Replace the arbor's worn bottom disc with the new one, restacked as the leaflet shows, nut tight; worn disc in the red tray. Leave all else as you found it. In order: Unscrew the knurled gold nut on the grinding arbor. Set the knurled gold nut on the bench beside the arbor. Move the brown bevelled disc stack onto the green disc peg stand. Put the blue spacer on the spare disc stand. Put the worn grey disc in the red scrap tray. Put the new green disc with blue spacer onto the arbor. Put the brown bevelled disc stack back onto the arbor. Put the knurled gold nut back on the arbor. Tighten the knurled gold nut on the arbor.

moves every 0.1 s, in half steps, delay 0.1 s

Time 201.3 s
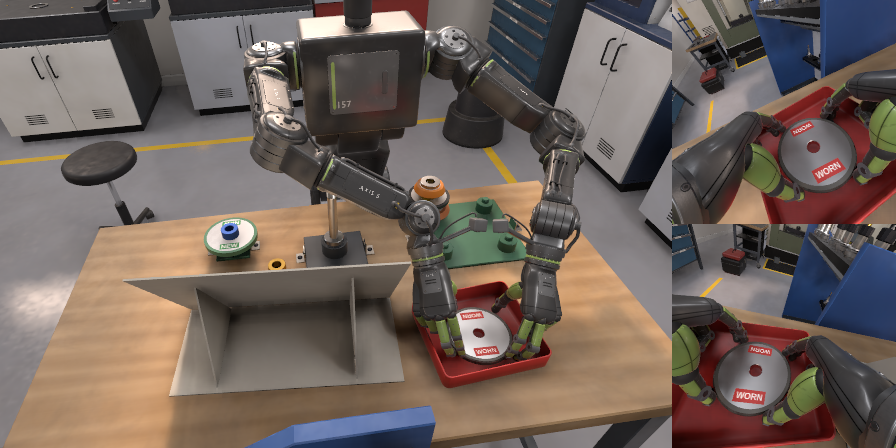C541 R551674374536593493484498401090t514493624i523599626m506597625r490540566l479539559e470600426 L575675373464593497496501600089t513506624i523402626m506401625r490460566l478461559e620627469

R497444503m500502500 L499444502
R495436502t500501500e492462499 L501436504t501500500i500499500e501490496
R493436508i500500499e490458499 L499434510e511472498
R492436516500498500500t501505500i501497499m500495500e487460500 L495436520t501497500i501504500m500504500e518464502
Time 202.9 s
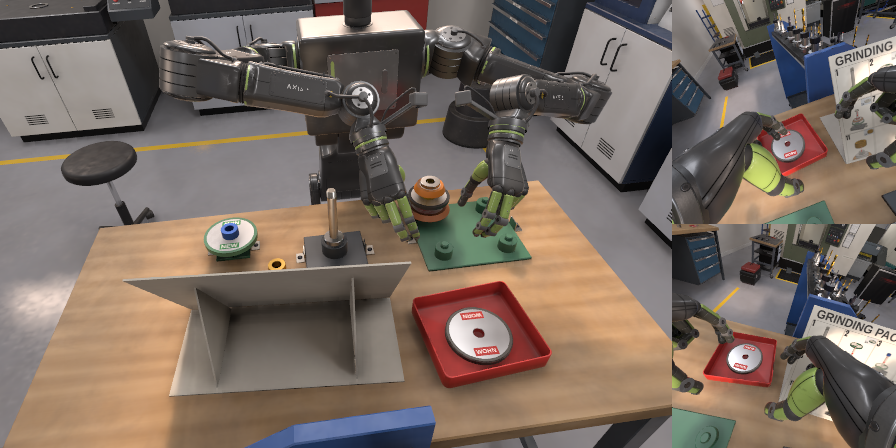C541 R526628402540592497496499400071t515504624i524590625m506590625r490540566l479539560e432569433 L557629404461592492483502599073t515497625i523409626m506410625r490460565l479461559e630610475

R405490524501494496500e396516551 L427488532501496504500t500499500l501500500
R414490523501494496500e407518554 L433490530501496504500r500500501l500501500
R433492517501496496500e429516547 L448490522501496504500
R452494511501498498500 L462494517
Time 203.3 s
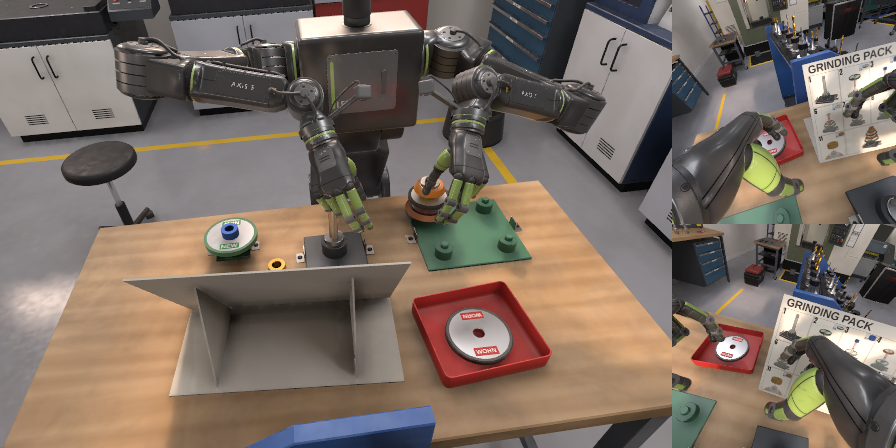C541 R506626407543590500501499400071t515504624i524590625m506589625r490540566l478539560e410572444 L541626410458590490480501598071t515496625i523411625m506410625r490459566l479461559e623610466

R477496507 L480496510
hold
R502498501500500500500
hold
